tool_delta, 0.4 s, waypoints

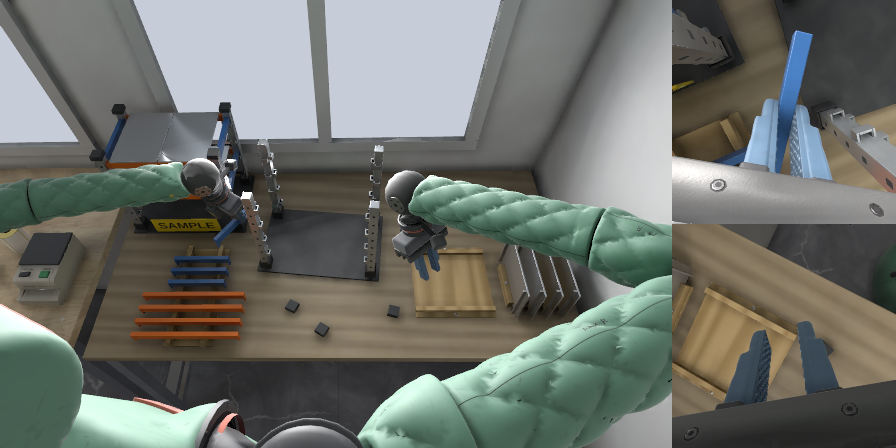R 181 857 496, 29 90 -31, -78 3 -63, 24. L -293 951 728, 21 96 19, 81 -6 -59, 11. Base. Camera 1107, -2 81 59, 100 3 0

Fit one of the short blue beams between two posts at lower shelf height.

R526363543488476540500 L547494489510501456489 B500500500
